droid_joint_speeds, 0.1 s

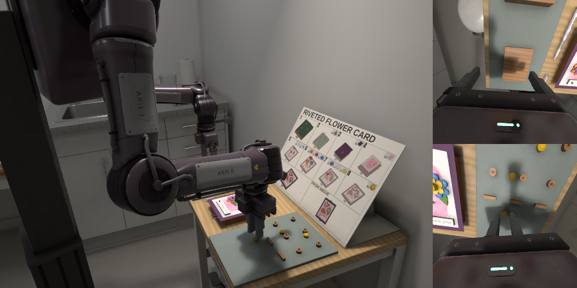R joints -14 18 1 96 -64 -71 70, 331 -253 44, 0 -1 -100, -6 -100 1, 21. L joints 26 17 -35 72 -82 -62 91, 457 124 87, 0 0 -100, -31 -95 0, 110. Torso joints 919. Base. Camera -127 -729 567, 55 75 -37, 79 -61 -6

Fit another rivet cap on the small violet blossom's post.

[0.02, 0.16, -0.25, -0.16, 0.40, 0.19, -0.15, 0.81, 0.00, 0.00, 0.00, 0.00, 0.00, 0.00, 0.00, 0.00, 0.000, 0.000, 0.000, 0.00]
